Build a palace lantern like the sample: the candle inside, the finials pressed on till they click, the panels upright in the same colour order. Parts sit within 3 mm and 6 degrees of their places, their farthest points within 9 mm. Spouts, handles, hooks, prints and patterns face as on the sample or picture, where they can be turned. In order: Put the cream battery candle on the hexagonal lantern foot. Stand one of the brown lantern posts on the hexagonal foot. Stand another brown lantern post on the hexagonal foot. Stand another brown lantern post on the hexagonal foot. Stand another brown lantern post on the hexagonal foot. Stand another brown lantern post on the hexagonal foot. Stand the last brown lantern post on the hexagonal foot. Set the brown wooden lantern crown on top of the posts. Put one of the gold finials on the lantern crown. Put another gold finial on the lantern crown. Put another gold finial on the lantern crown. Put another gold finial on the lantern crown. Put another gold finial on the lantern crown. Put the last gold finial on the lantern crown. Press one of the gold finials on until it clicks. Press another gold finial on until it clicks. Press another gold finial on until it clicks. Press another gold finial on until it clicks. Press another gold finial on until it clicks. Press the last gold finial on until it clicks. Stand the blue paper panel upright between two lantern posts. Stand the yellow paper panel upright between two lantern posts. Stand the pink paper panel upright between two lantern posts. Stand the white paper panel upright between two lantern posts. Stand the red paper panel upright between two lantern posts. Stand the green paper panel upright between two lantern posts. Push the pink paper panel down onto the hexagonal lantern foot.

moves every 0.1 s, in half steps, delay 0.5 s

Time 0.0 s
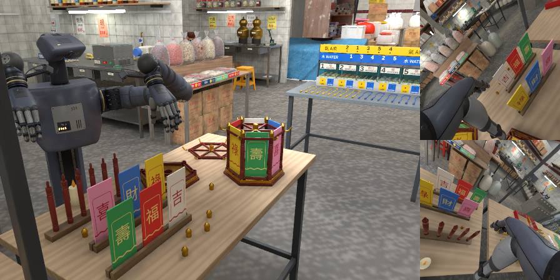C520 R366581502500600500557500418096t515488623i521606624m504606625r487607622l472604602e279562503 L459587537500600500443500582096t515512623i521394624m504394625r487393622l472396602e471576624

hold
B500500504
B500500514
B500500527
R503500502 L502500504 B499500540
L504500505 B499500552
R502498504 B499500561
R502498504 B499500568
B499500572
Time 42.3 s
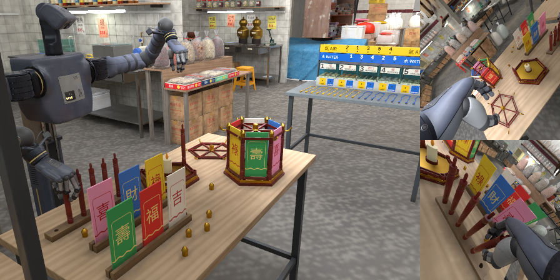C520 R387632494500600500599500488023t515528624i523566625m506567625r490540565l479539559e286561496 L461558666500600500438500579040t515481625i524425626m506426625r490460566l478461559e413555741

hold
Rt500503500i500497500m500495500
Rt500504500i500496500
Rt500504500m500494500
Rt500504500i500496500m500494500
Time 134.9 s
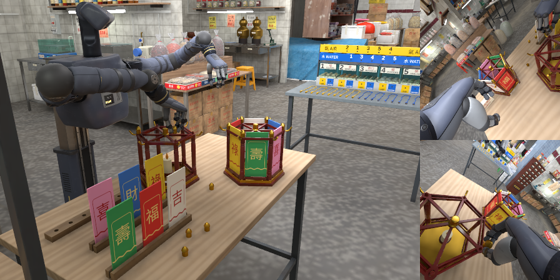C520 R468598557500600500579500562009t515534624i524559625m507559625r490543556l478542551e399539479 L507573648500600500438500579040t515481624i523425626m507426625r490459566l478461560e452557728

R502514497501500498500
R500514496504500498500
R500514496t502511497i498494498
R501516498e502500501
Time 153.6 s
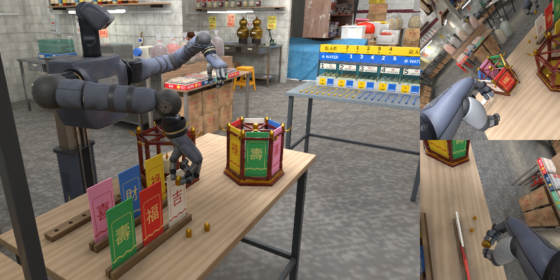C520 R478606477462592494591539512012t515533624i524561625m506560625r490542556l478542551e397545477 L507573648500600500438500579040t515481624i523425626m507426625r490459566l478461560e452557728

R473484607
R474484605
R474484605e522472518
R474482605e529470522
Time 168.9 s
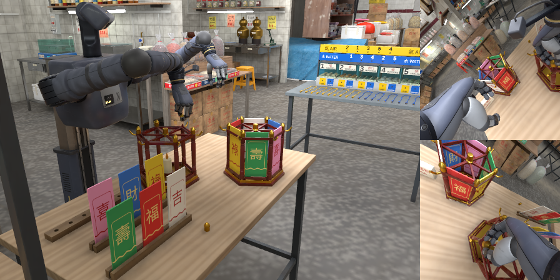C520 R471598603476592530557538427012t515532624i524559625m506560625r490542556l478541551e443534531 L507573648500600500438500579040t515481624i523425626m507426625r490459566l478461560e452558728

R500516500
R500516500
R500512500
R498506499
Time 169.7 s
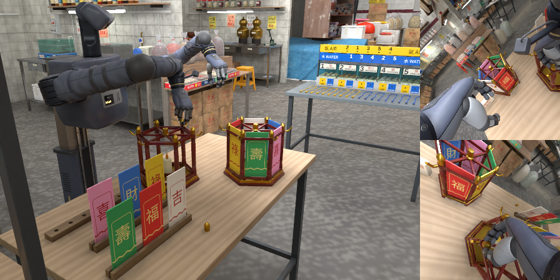C520 R471603603477595523557532424012t515532624i523559625m506560625r490543556l478541551e445539535 L507573648500600500438500579040t515481624i523425626m507426625r490459566l478461560e452558728

Lt529484498i502478498m500487503r500501507l500500501
Lt549463486i502458491m500460501r499493532l499499516
Lt548444469i502443478m499439490r494453553l493478540
Lt521436456i501457477m498438476r494408534l483435536
Lt493447460i500477484r494408503l482420509
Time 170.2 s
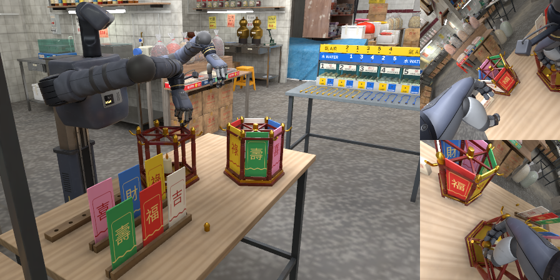C520 R471604603477595523557532424012t515532624i523559625m506560625r490543556l478541551e445539535 L507573648500600500438500579040t515481624i523425626m507426625r490459566l478461560e452558728

Lt488470477i500493493m498483485l487439486
Lt494489491i500500499m499496496l496474484
Lt500499499i499516509m500509506r500499499
Lt502503503i498539511m500533516r501519510l501508506
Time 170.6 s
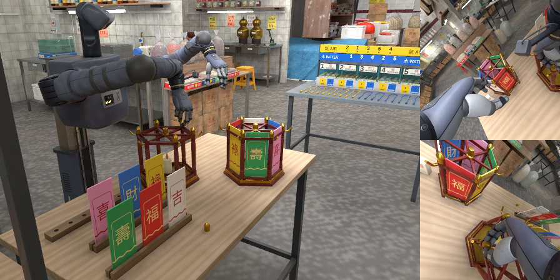C520 R471604603477595523557532424012t515532624i523559625m506560625r490543556l478541551e446539535 L507573648500600500438500579049t563449613i526384618m507388627r489453600l478460578e452558728

Lt503504503i497549504m500555511r503543511l505528513
Lt503504503i498540494m500552500r503552501l507543507
Lt503503501i499520493r502540492l506541497
Li500507496
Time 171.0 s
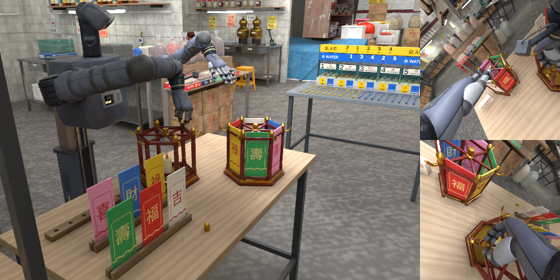C520 R471604603477595523557532424012t515532624i523559625m506560625r490543556l478541551e446539535 L507573648500600500438500579029t560398575i526361602m504349604r483362604l460380588e452558728

Lt500501502i500502498m500505497
Lt500501502l501503498
Rt500505499i500498500m500496499 Li500514492m500517491r501514492l503512493
Rt500501500i500499500m500499500
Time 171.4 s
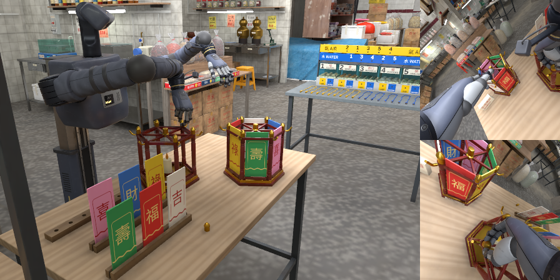C520 R471604603477595523557532424012t515532624i523559625m506560625r490543556l478541551e446539535 L507573648500600500438500579000t563402577i523412609m504402618r486402614l465406599e452558728

R500498500t500498500i500501500m500502500 Li499513493m500513492r501513492l501510493
Rt500497500i500503500m500503500 Li499510491m501511490r501511490l500508492
R498498499t500496500i500504500m500504500 Li500509491m500510490r501509490l500507491
Rt500493500i500509500m500509500r500499502l500499501 Li500508490m500509489r500508489l501506491
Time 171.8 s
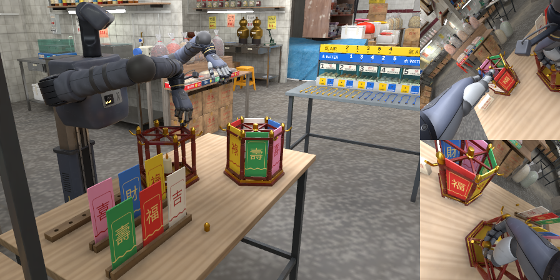C520 R471604603477595523557532424012t515532624i523559625m506560625r490543556l478541551e446539535 L507573648500600500438500579000t565404579i523419605m504415612r486422606l468431591e452558728

Rt500491500i500511500m500511500r500496503l500498505 Li500506490m500507489r500506489l501504491
Rt500492500r500498506l500499504 Li500506490m500506489r500506489l500504491
R500490500i500505500r500499504l500499503 Li500506489m500507488r500506489l500504491
R500474500i500502500m501502500r500500503l501499504 Li500506489m500507488r500506488l500504491
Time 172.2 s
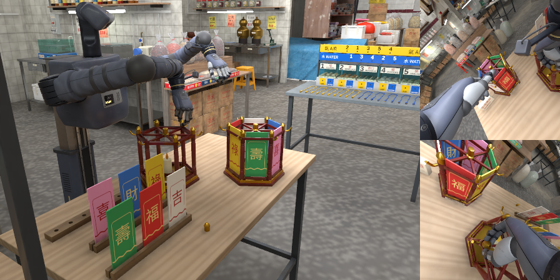C520 R471604603477595523557532424016t515530624i524561625m506562625r490543556l478541551e445539535 L507573648500600500438500579000t565404580i522435595m505433601r488438595l470444582e452558728

R500454496r500501504l501499504 Li500505489m500506488r500505488l500503491
R504432486498502499500l501500504 Li500500501m500500501r500500501l500500501
R509440461496508500500r500500503 Lt499500500i500500501m500500501r500500501l500500501
R514472427494516499500 Li500500501m500500501r500500501l500500501
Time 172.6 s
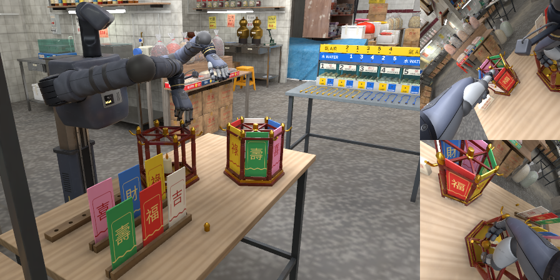C520 R471604603477595523557532424036t515521624i524572625m506572626r490540559l478540554e445539535 L507573648500600500438500579000t565404580i522445582m505443586r488448580l471451570e452558728

R519502404492518498500r500499501 Lt498499500i500500499m500500499r500499500l500499500
R523518397493518496500e476500438 Lt496498499r500500499l500499500
R523522397493520496500 Lt496498499i500500499m500500499l500499500
R522522399490520497500
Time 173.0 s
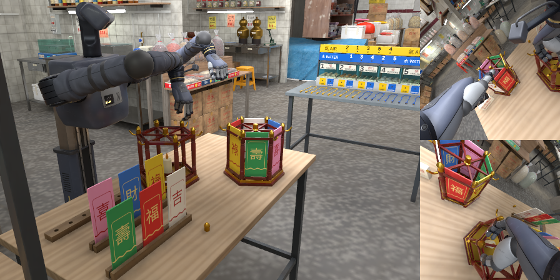C520 R471596603477595523557532424040t514519624i524574625m507574626r490541563l479539558e444534534 L507573648500600500438500579000t565404580i522451570m505450573r488454568l471455560e452558728

R521522401490520497500 Lt496498499r500500499
R521522401491520495500 Lt496498499i500500499m500500499r500500499
R522522399492520498500 Lt496498499i500500499m500500499r500500499
R522522399492520498500e476508461 Li500500499m500500499r500500499
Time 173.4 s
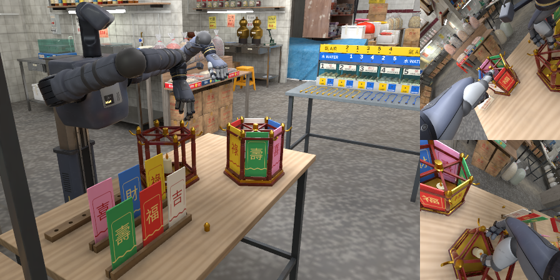C520 R475592586481596520548527417040t514519624i524574625m507574626r490540566l479539560e439532522 L507573648500600500438500579000t563404580i522450572m505450576r488453570l471454563e452558728

R523522400491520495500e476506465 Li500500499m500500499r500500499
R522522402491518495500e479508469 Lt499500500i500500499m500500499r500500499
R521522401490518497500 Li500500499m500500499r500500499
R522520399490520497500 Li500500499m500500499r500500499
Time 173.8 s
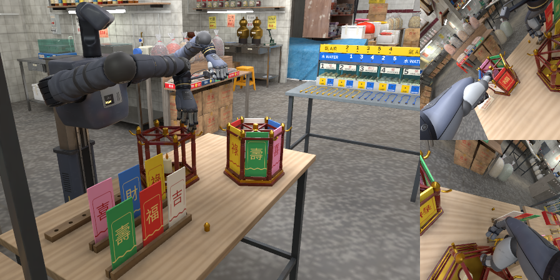C520 R480596564487598517536521409040t514519624i524574625m507574626r490540566l479539560e434535510 L507573649500600500438500579000t558401579i522450571m505450575r488453569l471453562e452558728

R522522399491520495500 Li500500499m500500499r500500499
R522522402491520495500 Li500500499m500500499r500500499
R522526402490520497500 Li500500499m500500499r500500499
R521530404490518497500e496518491 Li500500499m500500499r500500499
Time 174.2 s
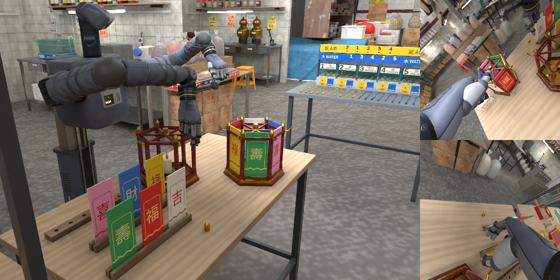C520 R486602539492599513520514403040t514519624i524574625m507574626r490540566l479539560e429537502 L507573648500600500438500579000t555400578i522450570m505450573r488453568l471453562e452558728

R519544412493518496500e500524493 Li500500499m500500499r500500499
R518560420493516496500e505532499 Li500500499m500500499r500500499
R514578436495512497500 Li500500499m500500499r500500499
R509590457497508498500 Li500500499m500500499r500500499
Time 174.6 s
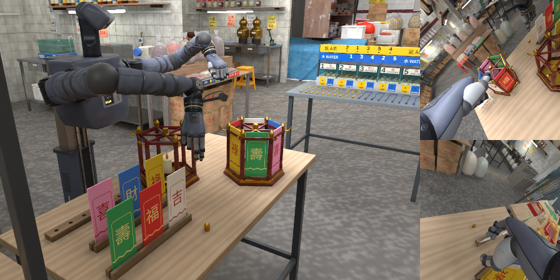C520 R492607516496600507506507400040t514519624i524574625m507574626r490540566l479539560e425541496 L507573648500600500438500579000t555400578i522450568m505450572r488453567l471453562e452557728

R507596476497506498500 Li500500499m500500499r500500499
R503594490 Li500500499m500500499r500500499
R501578498e511538513 Li500500499m500500499r500500499
R499556502 Li500500499m500500499
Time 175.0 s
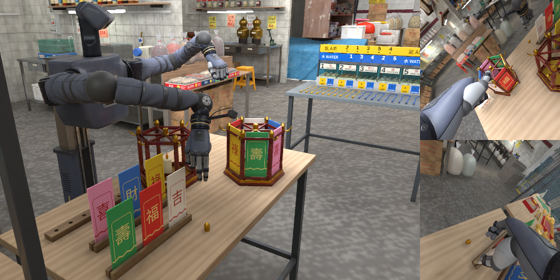C520 R496617497499600502492502400040t514519624i524574625m507574626r490540566l479539560e425547495 L507573648500600500438500579000t555400578i522450567m505450571r488453566l471453562e452557728

R499534502 Lm500500499r500500499
R498520499 Li500500499m500500499
R500510500 Lm500500499r500500499
Li500500499m500500499r500500499
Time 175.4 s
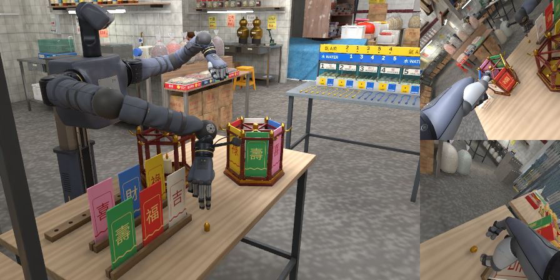C520 R498637490500600500487500401040t514519624i524574625m507574626r490540566l479539560e428559497 L507573648500600500438500579000t555400578i523450566m505450570r488453565l471453562e452557728

Lm500500499
Li500500499m500500499r500500499
Lm500500499
R501508498t501505500i500495500m500495500 Li500500499m500500499r500500499
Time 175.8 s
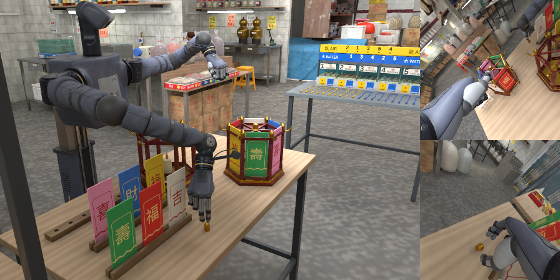C520 R498646490500600500488500401040t514519624i524574625m507574626r490540566l479539560e430564499 L507573648500600500438500579000t555400578i523450565m505450569r488453563l471453562e451557728

R502526497 Lm500500499
R502538497t500502500i500499500m500498500 Li500500499m500500499r500500499
R499540497t500505499i500499500m500498499l500500499
R500532500t500502500i500499500m500499500l500499500 Lm500500499r500500499
R500520500t500503499m500497499l500500499 Li500500499
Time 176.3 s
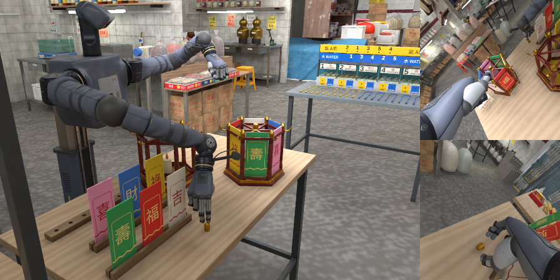C520 R498647490500600500488500401040t514519624i524574625m507574626r490540566l479539560e430564499 L507573648500600500438500579000t555400578i523450564m505450567r488453562l471453562e451557728

R500510500t501506499i500496499m500495499r500501498l500500498 Lm500500499r500500499
Rt500499500i500499500m499500500r500500501l500500501
Rm500501501r500500501l500500501 Li500500499m500500499
Ri500502501 Lr500500499
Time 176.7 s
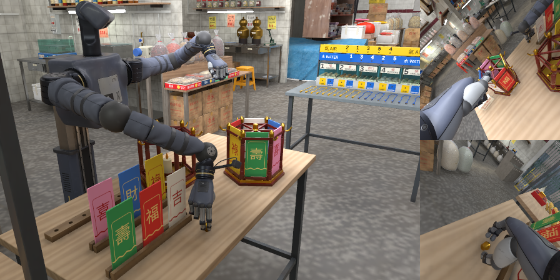C520 R498655489500600500488500401031t515524624i524570625m507570625r490540566l479539559e431569500 L507573648500600500438500579000t555400578i523450563m505450566r488453561l471453562e451557728

Rm500501500
Re503488502 Li500500499m500500499
Re509476508 Lr500500499
Re512472511
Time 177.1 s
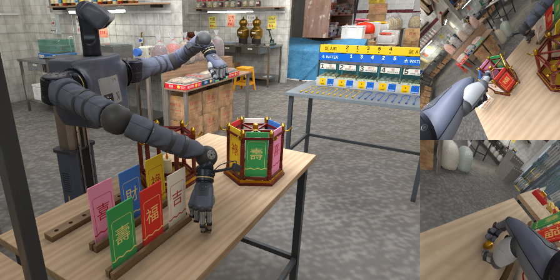C520 R498657489500600500488500401023t516528623i524567625m506566624r490540565l479539558e431571501 L507573648500600500438500579000t555400578i523451562m505450565r488453560l471453562e451557728

Re513472514 Lm500500499
Re514478515 Li500500499r500500499
hold
Lm500500499
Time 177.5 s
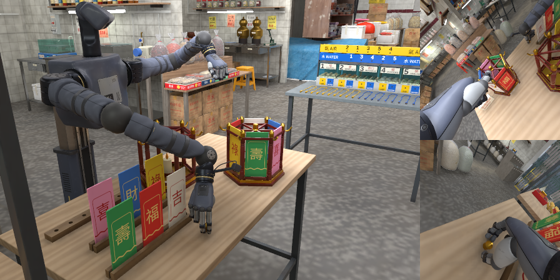C520 R498657489500600500488500401029t515525624i524569626m506569625r490540566l478539560e431570502 L507573648500600500438500579000t555400578i522451562m505450565r488453560l471453562e452557728

Lr500500499
Li500500499
Lm500500499
Rt500501500i500497499m500499500 Lr500500499
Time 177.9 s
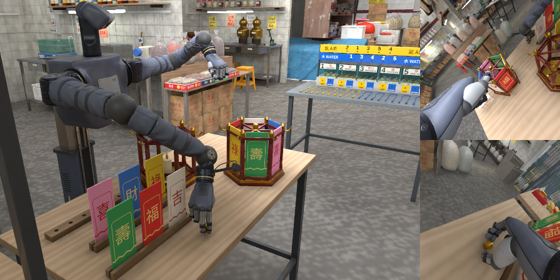C520 R498657489500600500488500401029t515525624i524569626m506569625r490540566l478539560e434564504 L507573648500600500438500579000t555400578i522451561m505451564r488454559l471453562e452557728

Rt500504500i500494499m500495500
Ri500494500 Li501500499m500500499
Rt500504500m500495500 Lr500500499
Rt500503500i500496500m500495500
Rt500503500i500495500m500495500 Li500500499m500500499
Rt500503500i500495500m500495500 Lr500500499
Rt500503500i500495500m500495500
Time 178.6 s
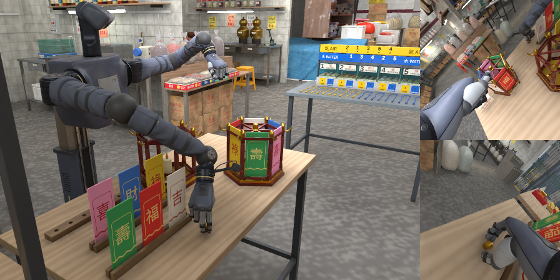C520 R498657489500600500488500401028t515525624i524568625m506568625r490540566l478539560e435564505 L507573648500600500438500579000t555400578i522452560m505451563r488454558l471453562e452557728

Rt500499500i500495500m501500500 Li500500499m500500499
Ri500494500m500501500 Lr500500499
Rt500503499i500499499m500498499
Rt501509498i499499498m499495498r500500498l501500499 Li500500499m500500499
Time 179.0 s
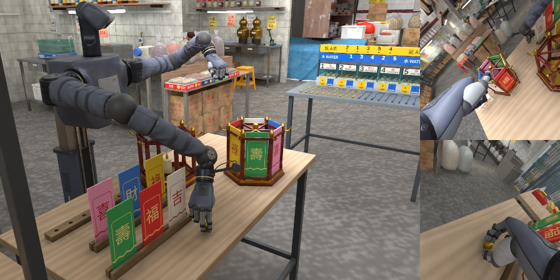C520 R498657489500600500488500401017t515530624i524562625m506562625r490540566l478539560e435564505 L507573648500600500438500579000t555400578i523452560m505452563r488455557l471453562e452557728

Rt501510498i499499499r500500497l501500497 Lr500500499
R498486499i499498499m500496499
R498466499i499496499r500500497l501500497e490482485 Li500500499m500500499
R499440502500498500500m500495498r500500497l501500497e478480471 Lr500500499
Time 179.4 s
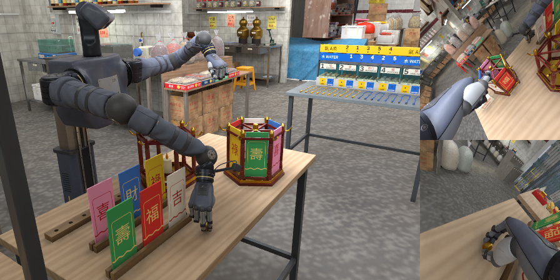C520 R498657489500600500488500401013t515529624i524556626m507559626r490540566l478539560e435564505 L507573648500600500438500579000t555400578i523453559m505452562r488455557l471453562e452557728

R500416504500496500500t500508498
R497400512500490500500r500500497l500500498 Li500500499m501500499
R495396525500482500500t500509498r500500497l500500498 Lr500500499
R492408537500474500500t500510497i499495498m500494497 Lm500500499
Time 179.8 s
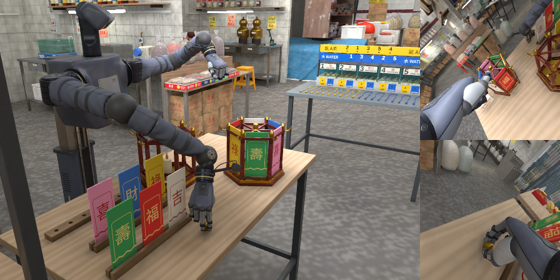C520 R498656489500600500488500401011t516532624i524557625m506558625r490540564l479539557e434563504 L507573648500600500438500579000t555400578i523453558m505452561r488456556l471453562e452557728

R490424545500466500500t500511497r499501498l500501498e471440483 Li500500499m500500499
R489444547502464501500 Lr500500499
R491458548502462501500 Lm500500499
R491464548500462500500r500501499l500501499 Li500500499
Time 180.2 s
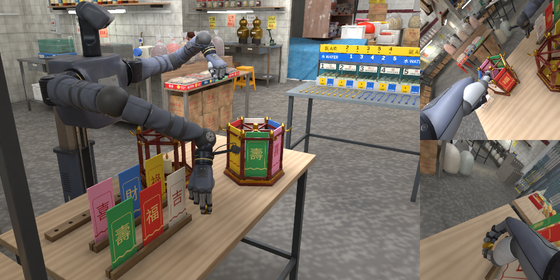C520 R498639490500600500492500400010t516532624i524556625m506558625r491540561l479539554e430555498 L507573648500600500438500579000t555400578i523454558m505453561r488456555l471453562e452557728

R490464550500464500500 Lm500500499
R490464550500464500500 Lr500500499
R490464550500462500500i499496499r500501499l500501499e483470497 Lm500500499
R490464550502462501500
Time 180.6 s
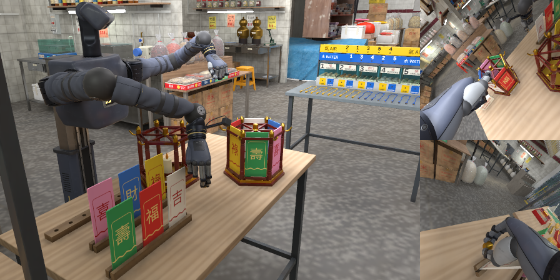C520 R496621500501600500515500401010t515532624i524556625m507558625r490540558l479540552e424543494 L507573648500600500438500579000t555400578i523454557m505453560r488456555l471453562e452557728

R490464550502462501500 Lm500500499
R490464550500464500500 Lr500500499
R491464548500464500500 Lm500500499
R491464548500462500500
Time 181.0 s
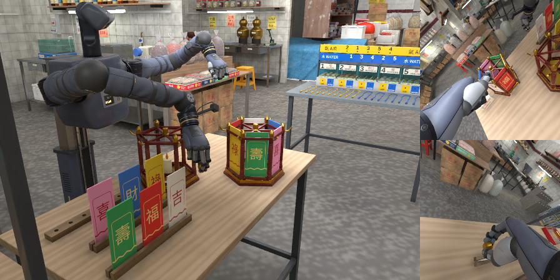C520 R494614509501600500539500408010t515532624i524556625m507558625r490541557l478541551e419537492 L507573648500600500438500579000t555400578i523454556m505454559r488456554l471453562e452557728

R490464550500462500500 Lm500500499
R491466548500464500500e487478502 Lr500500499
R491468543502466501500 Lm500500499
R492472537502472501500
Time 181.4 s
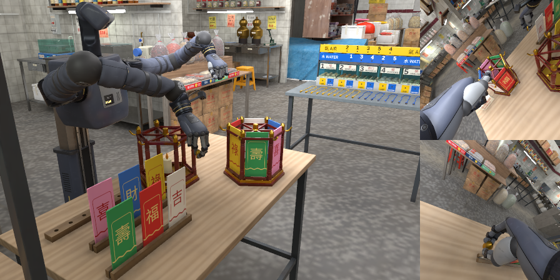C520 R492606520500600500564500423010t515532624i524556625m507558625r490542556l478542550e415531491 L507573648500600500438500579000t555400578i523454556m505454559r488457554l471453562e452557728

R494480527500482500500
R496488514500488500500 Lm500500499r500500499
R499494509
R500498504500498500500
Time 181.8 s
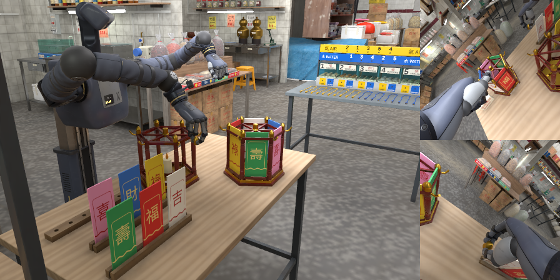C520 R489598532501600500585499447010t515532624i524556625m507558625r490542556l478542550e412527490 L507573648500600500438500579000t555400578i523454556m505454558r488457553l471453562e452557728

R499500502500498500500 Lm500500499
Lr500500499
hold
Lm500500499
